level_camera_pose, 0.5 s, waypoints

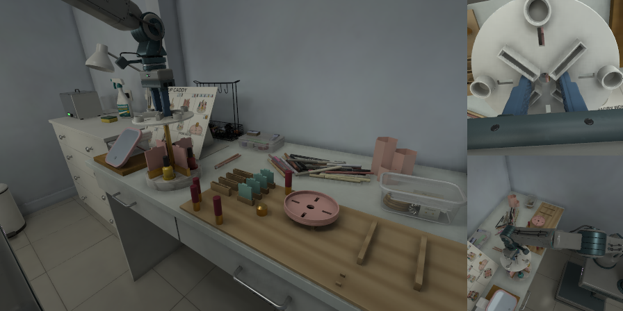R -224 122 694, 0 100 0, -73 0 69, 35. Base. Camera 349, -2 37 93, 100 7 0
R444531424500600500427500569035 B500500500

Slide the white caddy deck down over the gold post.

R444538424501600499428501569026
